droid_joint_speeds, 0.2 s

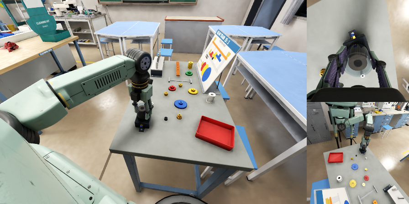R joints -106 110 79 114 68 92 -14, 528 301 83, 0 0 -100, -7 100 0, 54. Torso joints 558. Base. Camera 226 45 495, 63 40 -67, 54 -84 0

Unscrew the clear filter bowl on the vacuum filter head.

[0.01, 0.02, 0.01, 0.02, 0.04, -0.01, -2.13, 0.63, 0.002, 0.000, 0.000, 0.00]
